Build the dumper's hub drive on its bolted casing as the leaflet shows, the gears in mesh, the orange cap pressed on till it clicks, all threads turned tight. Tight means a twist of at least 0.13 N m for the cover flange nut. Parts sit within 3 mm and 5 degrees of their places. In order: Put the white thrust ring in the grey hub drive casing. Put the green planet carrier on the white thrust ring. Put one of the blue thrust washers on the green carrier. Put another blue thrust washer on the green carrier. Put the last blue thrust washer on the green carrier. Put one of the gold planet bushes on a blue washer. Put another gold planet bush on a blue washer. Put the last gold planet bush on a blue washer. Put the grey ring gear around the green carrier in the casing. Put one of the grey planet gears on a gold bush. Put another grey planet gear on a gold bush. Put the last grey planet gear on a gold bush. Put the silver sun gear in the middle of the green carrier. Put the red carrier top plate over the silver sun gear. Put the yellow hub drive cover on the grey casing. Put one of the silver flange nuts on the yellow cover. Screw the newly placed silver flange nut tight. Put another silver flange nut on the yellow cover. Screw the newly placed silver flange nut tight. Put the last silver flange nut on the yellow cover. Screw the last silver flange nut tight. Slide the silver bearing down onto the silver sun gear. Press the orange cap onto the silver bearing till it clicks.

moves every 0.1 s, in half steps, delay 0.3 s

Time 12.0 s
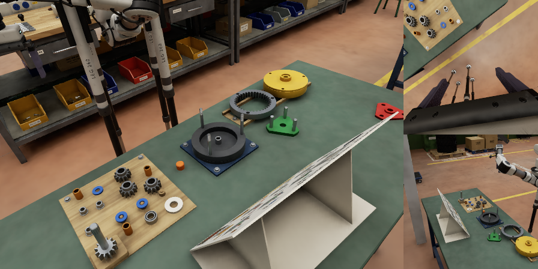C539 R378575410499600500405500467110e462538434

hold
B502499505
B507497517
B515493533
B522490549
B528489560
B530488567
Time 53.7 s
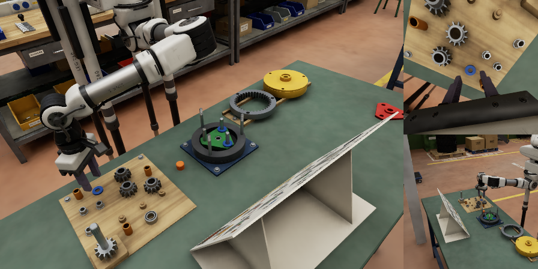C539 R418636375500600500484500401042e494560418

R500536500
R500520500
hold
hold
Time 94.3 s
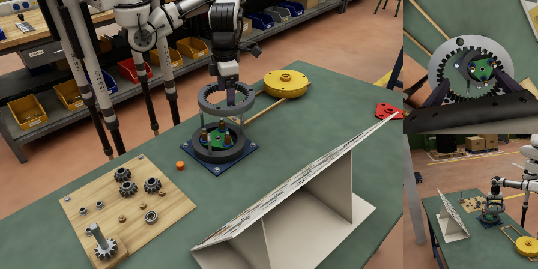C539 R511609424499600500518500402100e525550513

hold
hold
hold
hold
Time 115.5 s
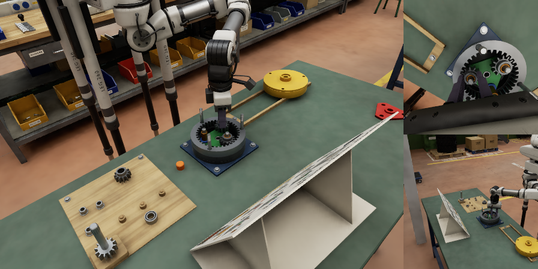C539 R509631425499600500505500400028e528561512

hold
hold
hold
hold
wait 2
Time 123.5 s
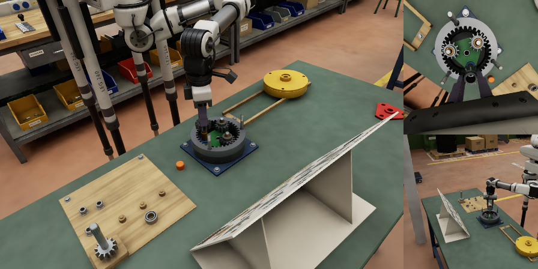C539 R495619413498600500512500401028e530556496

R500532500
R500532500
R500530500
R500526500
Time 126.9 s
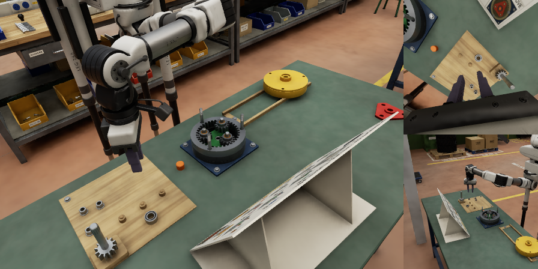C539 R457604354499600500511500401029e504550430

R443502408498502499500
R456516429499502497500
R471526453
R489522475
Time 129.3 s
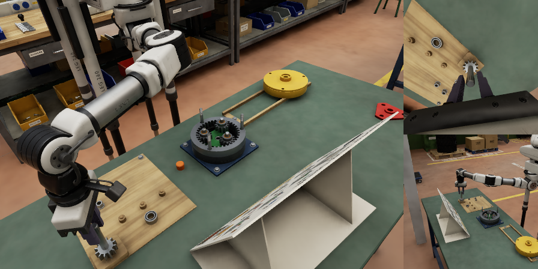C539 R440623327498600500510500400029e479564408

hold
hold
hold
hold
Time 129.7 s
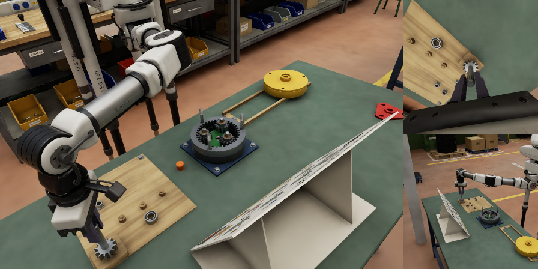C539 R440623327498600500509500400016e479564408

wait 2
R500476500
R499452502
R502432507
R508426520
R520436549
R532452577
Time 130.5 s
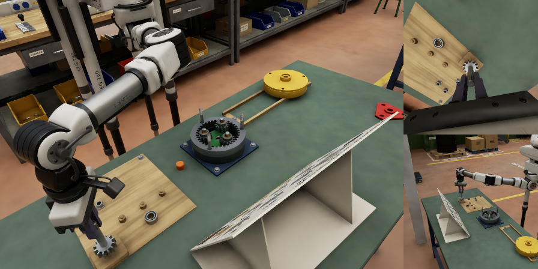C539 R440618327498600500509500400016e479562408

R541468595
R544478598
R546486599
R548486598
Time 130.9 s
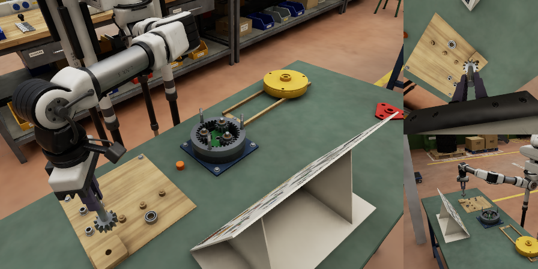C539 R444606336499600500509500400016e488554415

R553484597
R558484594
R560484593
R563486590
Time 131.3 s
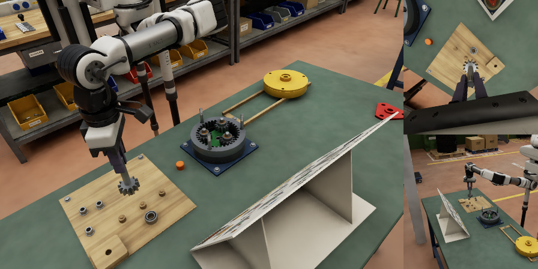C539 R453603357499600500509500400016e505549431

R567486587
R570486583
R574484583500498500500
R577484580
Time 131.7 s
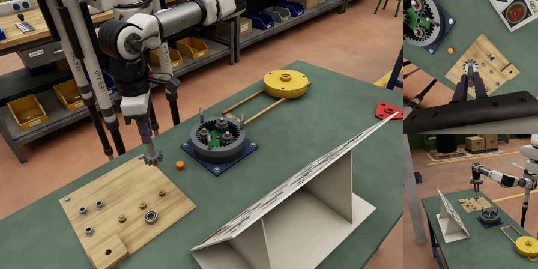C539 R465600377499600500509500400016e517546450

R580484578
R581486574
R584490571
R583496567
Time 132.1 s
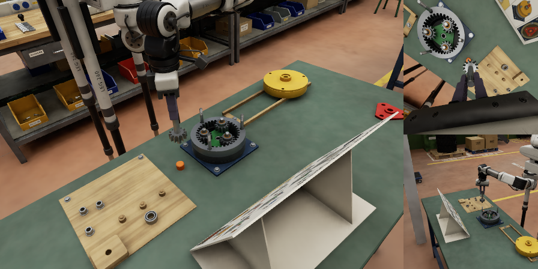C539 R482597396499600499510499400016e526547477

R572518557501500498500
R555540543
R531554522
R510550507
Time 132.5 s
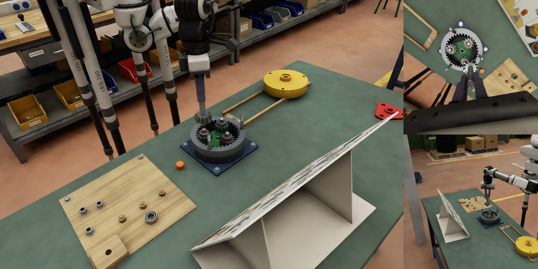C539 R497595409499600499510499400016e528550493

R500530500
hold
R500498500
hold
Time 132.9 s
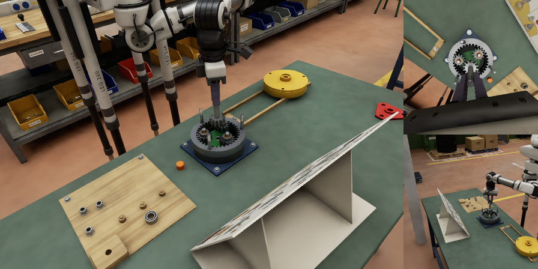C539 R505605415500600500510500400016e529556501

hold
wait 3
R500516500500502500500
R500532500499502502500
R499534502
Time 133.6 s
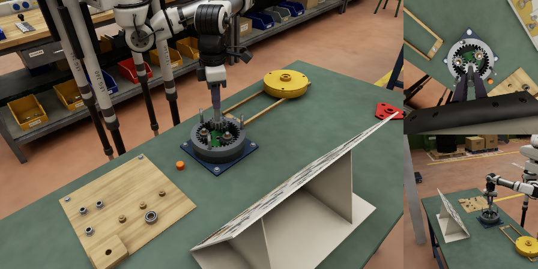C539 R505607415500600500510500400016e530557501

R499524502
R500520500
R500520500
R500522500
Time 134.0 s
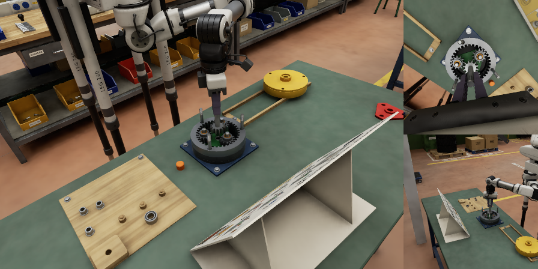C539 R505613415499600499509499400016e530560501

R500522500
R498514499
hold
hold
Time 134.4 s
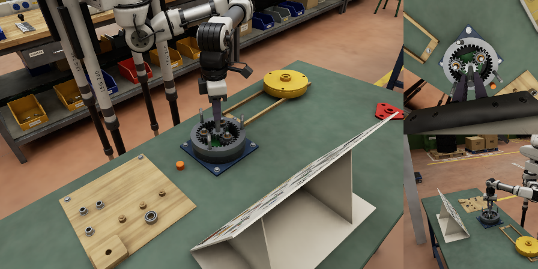C539 R505617415499600499509499400016e531562501

R500498500
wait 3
R500500500500500500510
R500500500500500500508
hold
hold
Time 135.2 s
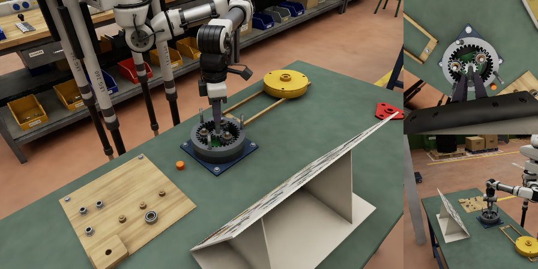C539 R505618415499600499509499400016e531563501

hold
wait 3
R500484500
R500466500
R500452500
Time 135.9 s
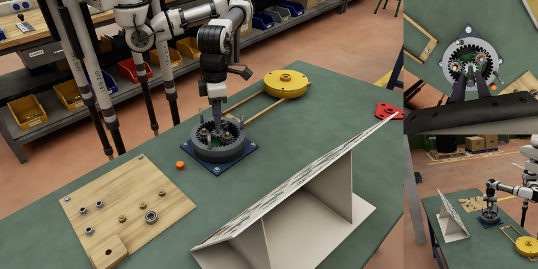C539 R505618415499600499509499400024e531563501

R500446500
R500448500
R500458500
R500478500
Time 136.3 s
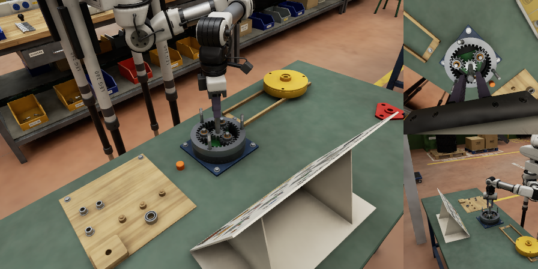C539 R505612415499600499509499400024e530560501

R500492500
hold
hold
hold
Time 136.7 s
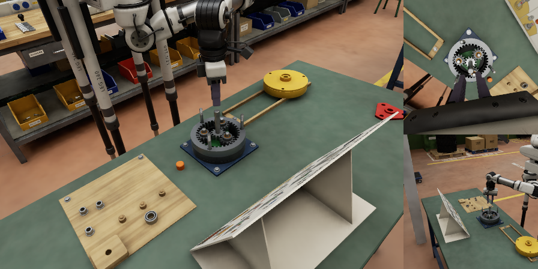C539 R505604415499600499509499400024e529556501

B501503500
B504509500
B507516500
B510523500
B512528499
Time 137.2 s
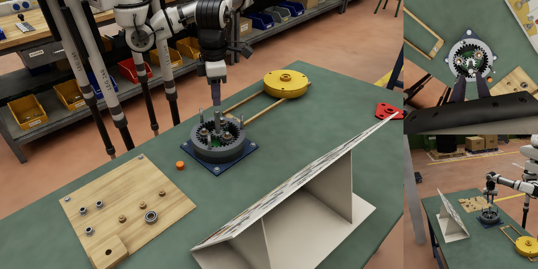C539 R505603415499600499509499400024e530556501

B514533499
B516537499
B517540500
B518541500
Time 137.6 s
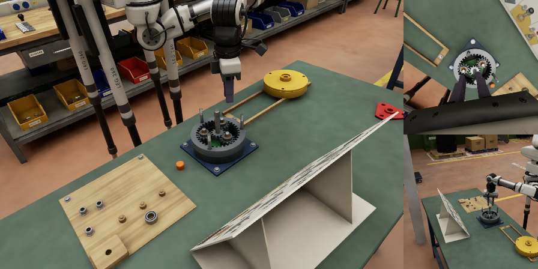C539 R515603418499600499509499400024e539556504

B519542499
B519542499
B517541499
B516538500
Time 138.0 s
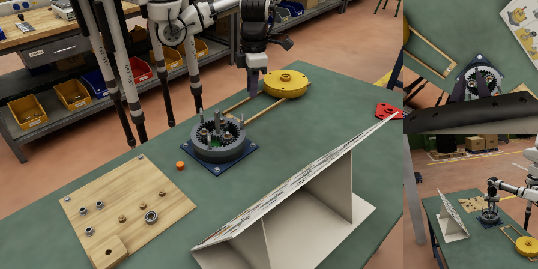C539 R533604424499600499509499400024e555556509

B515534499
B513530499
B511525499
B508519500
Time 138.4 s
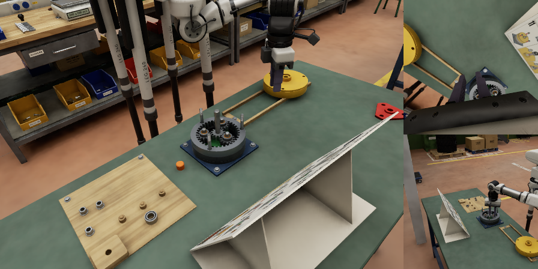C539 R552603429499600499508499400024e577556515

B505512500
B502506500
hold
hold
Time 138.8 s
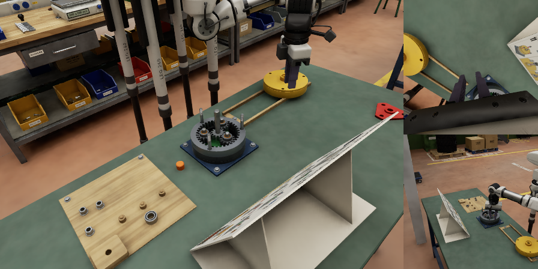C539 R560604432499600499508499400024e585556517

hold
hold
hold
R528508505500500500520
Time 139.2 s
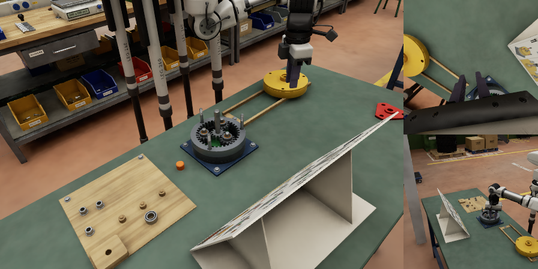C539 R561604432499600499508499400024e586556518

R558516508
R586524513
R602526516
R610528519
R612528517501502498500
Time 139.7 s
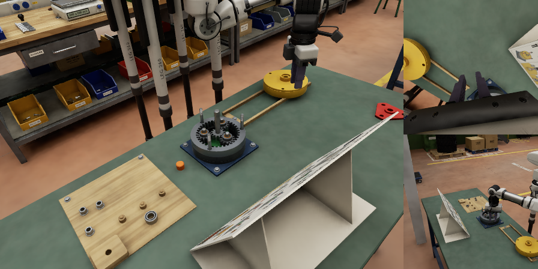C539 R567605433499600499508499400024e586558520

R612530517
R610530517
R610530517
R611528515503500499500
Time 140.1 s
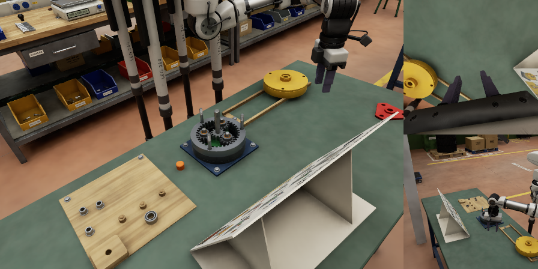C539 R589611436499600499508499400044e586563526

R611530515
R611530515501502498500
R610530517
R611532515
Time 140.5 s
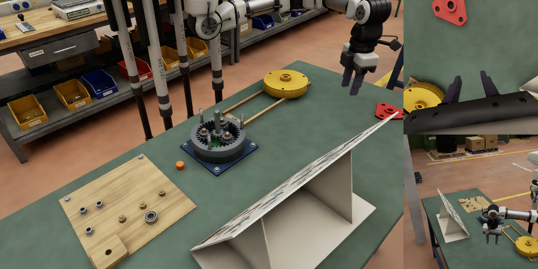C539 R612617440499600500507500400044e587567525

R607538514
R599544513501500498500
R575546509
R549542505501502498500
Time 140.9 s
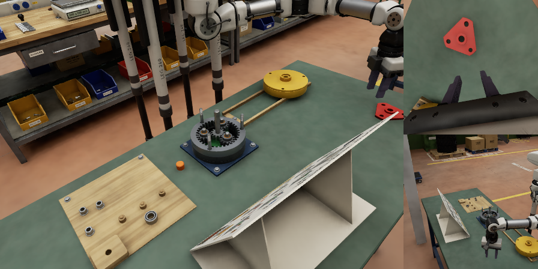C539 R635623444499600500506500400044e588571519

R525526502
hold
R501500498
hold
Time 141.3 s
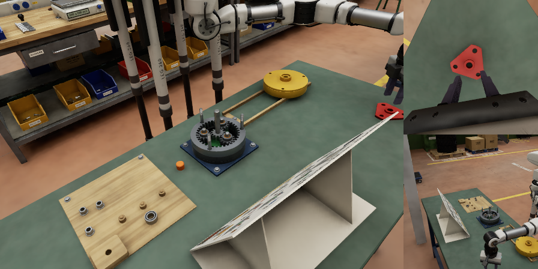C539 R652632446499600500506500400044e589575510

hold
hold
hold
hold
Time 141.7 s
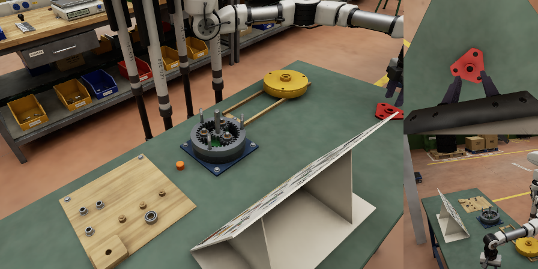C539 R653634446500600500506500400044e589576510

hold
R504514501498500499500
R506530502496500499500
R506542502
R502542501499500497500
R500534500
R500522500
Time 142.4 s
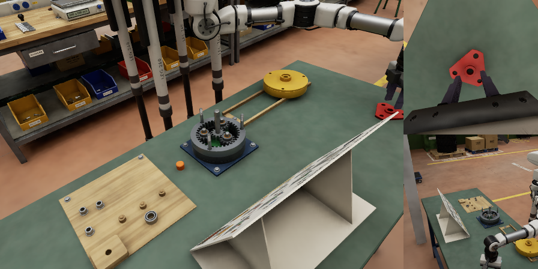C539 R654638446500600498506498400044e589578510

R500512500
hold
hold
R500498500500500500474
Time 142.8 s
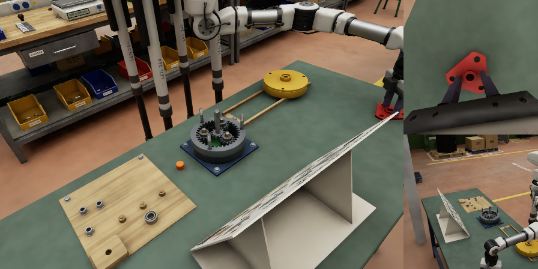C539 R654644446501600498506498400044e589581511

hold
hold
hold
hold
hold
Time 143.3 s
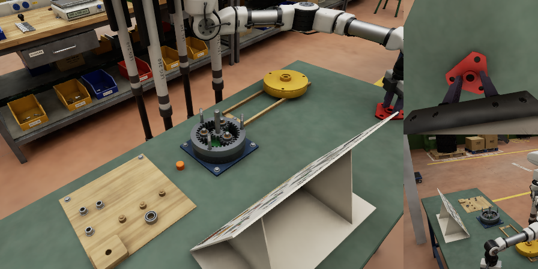C539 R654644446502600498506498400034e589581511

R498476499
R490452497
R463434492500504500500
R431432486500506500500
R409442481500506500500
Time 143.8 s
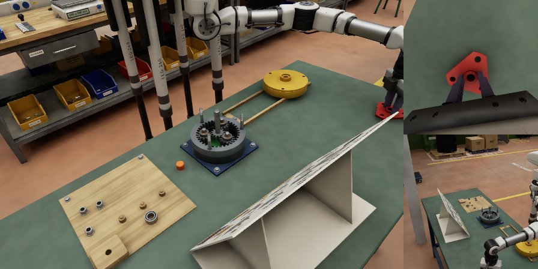C539 R653642446501600498506498400032e589581511

R400454478499506502500
R394466478499506502500e496492532
R392468478500506500500e496494526
R392470478500506500500e496488520
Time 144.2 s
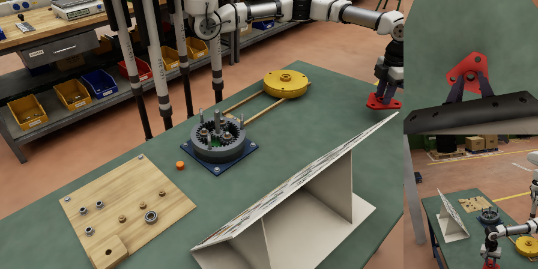C539 R639630443502600498502498400032e589574518

R392470478499506502500e497482510
R392472478499506502500
R392472478500508500500
R392472476500508500500
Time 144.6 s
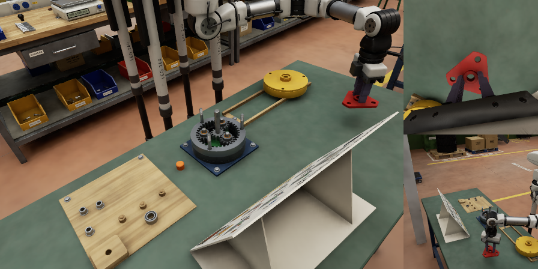C539 R616624438501600499497499400032e588572524

R390472475499508502500
R390472477499508502500
R390470477500508500500
R392472478500508500500
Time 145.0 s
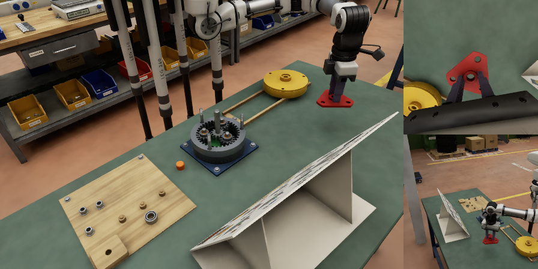C539 R594619434501600499492499400032e587568524

R392472476499508502500
R392472476499508502500
R390472475500508500500
R390472477500508500500
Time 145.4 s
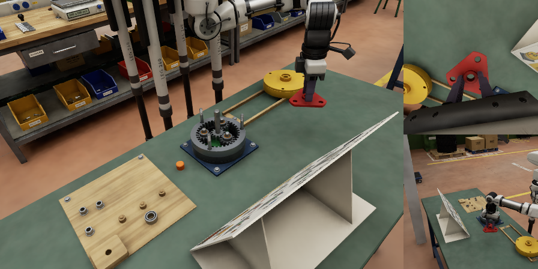C539 R568613428501600499486499401032e588563516

R392472478499508502500
R392472478499508502500
R392474478500506500500
R390474477500506500500
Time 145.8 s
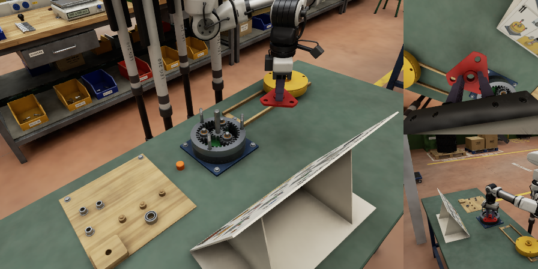C539 R548608424501600499481499402032e587558506

R392478478499506502500
R392484478499506502500
R397492479500506500500
R425508484500506500500
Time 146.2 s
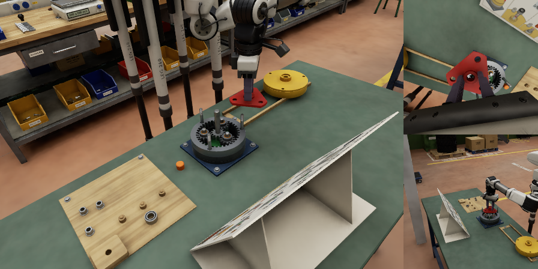C539 R525603419501600500476500403032e584552490

R455522490
R482518496501502503500
R494506500
hold
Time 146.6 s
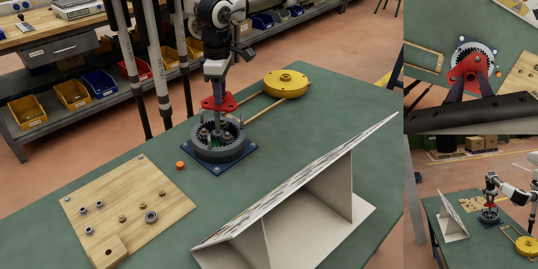C539 R507604415501600500472500404032e577548473

hold
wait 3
R500506500498502499500
R497514501496502501500
R497520501
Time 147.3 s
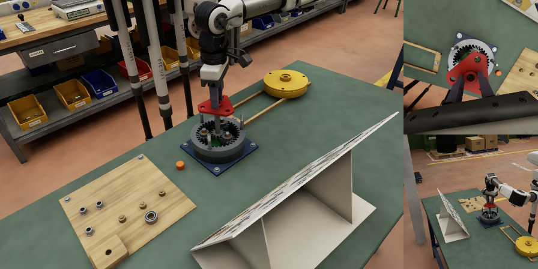C539 R506606415500600500471500404032e577549470

R500518500
R500512500
hold
hold
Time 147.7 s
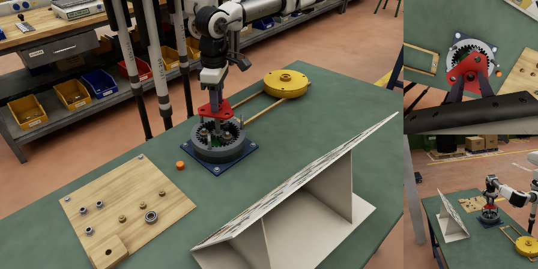C539 R505609415499600498471498404032e577550470

hold
R500514500
R500534500
R499546502
R499546502
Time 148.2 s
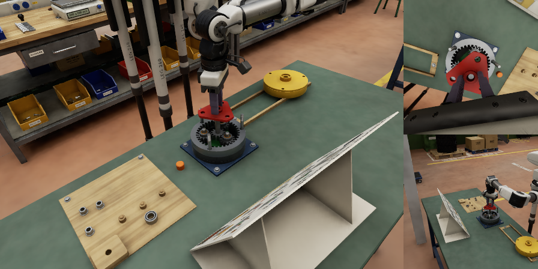C539 R505610415499600498471498404032e577551470

R499536502
R499526502
R500518500
R500518500
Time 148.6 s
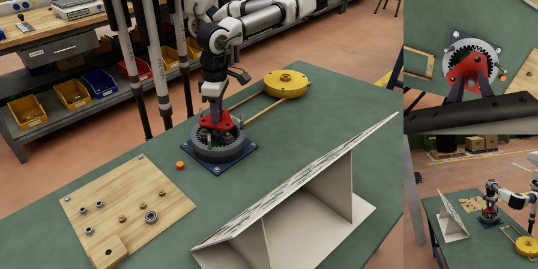C539 R505619415499600498471498404032e578555469

R500516500
R502516501
R502508501
hold
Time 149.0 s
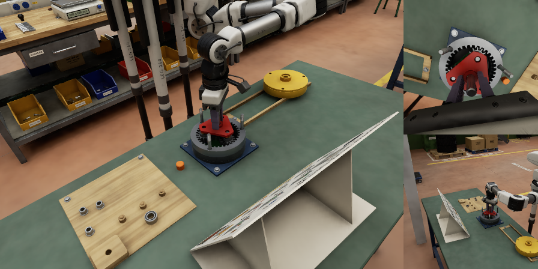C539 R505624415499600499471498404032e578557468

R500504500
hold
R500498500500500500500
hold
hold
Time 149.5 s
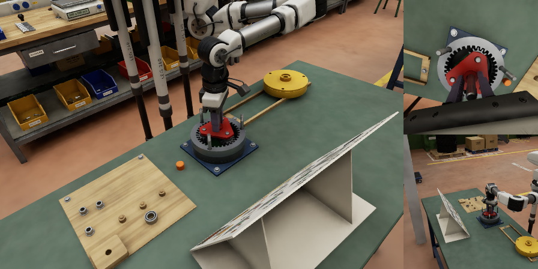C539 R505626415500600499471499404032e578558468

hold
R500500500500500500510
R500500500500500500506
hold
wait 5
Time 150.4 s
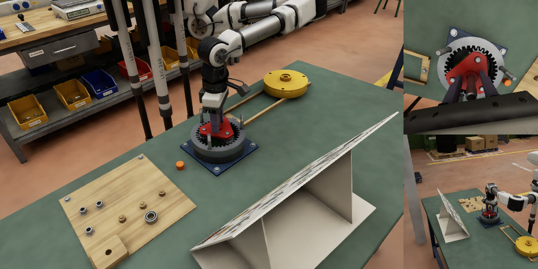C539 R505626415500600499471499404040e578558468

R500480500
R500456500
R500440500
R500434500
R502432501
